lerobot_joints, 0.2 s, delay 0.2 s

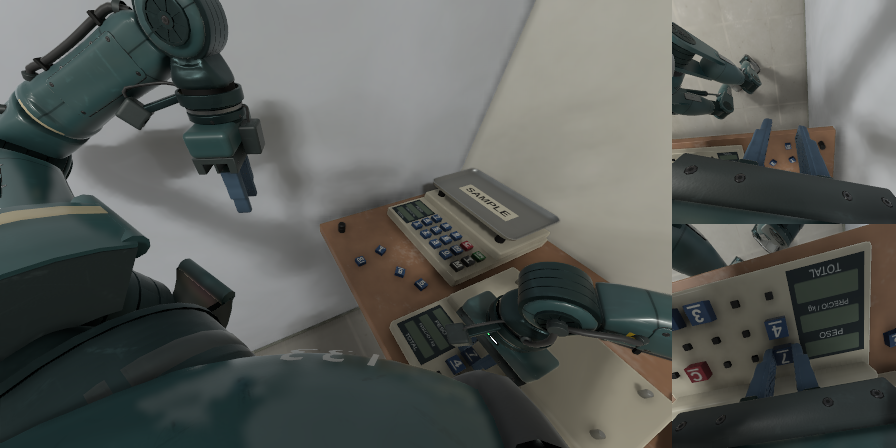R joints 93 33 -109 124 -98 74 -53, 332 -89 57, 0 1 -100, 57 82 1, 22. L joints 104 85 -68 134 118 -114 3, 259 320 280, -1 -1 -100, 80 60 -2, 32. Torso joints 385. Base. Camera 98 45 496, 60 39 -70, 55 -84 0
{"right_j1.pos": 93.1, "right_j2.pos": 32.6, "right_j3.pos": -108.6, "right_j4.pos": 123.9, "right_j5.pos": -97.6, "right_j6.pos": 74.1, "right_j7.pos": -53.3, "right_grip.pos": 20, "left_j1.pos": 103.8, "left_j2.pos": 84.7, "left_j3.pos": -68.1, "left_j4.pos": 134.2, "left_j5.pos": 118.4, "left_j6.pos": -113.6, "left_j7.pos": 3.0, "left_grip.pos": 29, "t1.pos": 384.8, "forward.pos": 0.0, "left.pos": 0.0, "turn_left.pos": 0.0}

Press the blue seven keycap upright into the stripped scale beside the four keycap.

{"right_j1.pos": 93.2, "right_j2.pos": 32.7, "right_j3.pos": -108.5, "right_j4.pos": 123.8, "right_j5.pos": -97.4, "right_j6.pos": 74.2, "right_j7.pos": -53.5, "right_grip.pos": 33, "left_j1.pos": 103.7, "left_j2.pos": 84.8, "left_j3.pos": -68.1, "left_j4.pos": 134.2, "left_j5.pos": 118.3, "left_j6.pos": -113.5, "left_j7.pos": 2.9, "left_grip.pos": 29, "t1.pos": 385.1, "forward.pos": -0.3, "left.pos": -0.1, "turn_left.pos": 0.0}
